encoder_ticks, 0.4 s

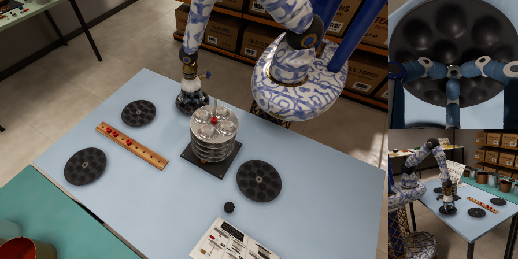R joints 58 45 -4 119 8 17 -99, 245 -337 804, -1 1 -100, 86 51 0, 18, tips 0 -16 132, 17 9 132, -13 7 132. Torso joints 582. Base. Camera 798 46 1515, -48 -33 -82, -53 85 -3
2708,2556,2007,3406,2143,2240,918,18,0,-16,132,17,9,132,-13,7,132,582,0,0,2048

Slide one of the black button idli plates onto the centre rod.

2674,2400,1996,3443,2103,2355,920,3,0,-14,131,12,6,129,-8,5,129,582,0,0,2048
